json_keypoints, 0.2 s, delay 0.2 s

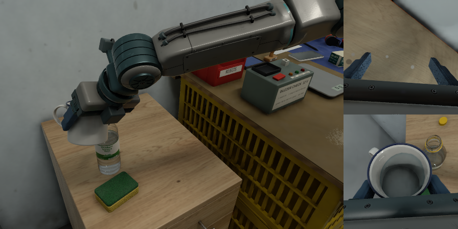R 544 -764 227, 31 -53 -79, -95 -10 -30, 81. L 711 238 438, 45 0 -89, 44 -87 22, 110. Camera 658 -304 569, -48 -66 -58, -83 55 5
{"right": {"points": [507.1, -701.1, 322.6, 591.9, -759.0, 242.4, 495.8, -769.4, 212.2]}, "left": {"points": [657.8, 237.5, 545.1, 740.0, 180.9, 451.9, 682.9, 294.2, 423.5]}}

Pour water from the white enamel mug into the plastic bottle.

{"right": {"points": [505.1, -701.8, 323.8, 585.7, -760.1, 242.7, 499.5, -769.4, 214.8]}, "left": {"points": [657.5, 237.8, 545.2, 739.8, 181.1, 452.3, 682.8, 294.4, 423.7]}}
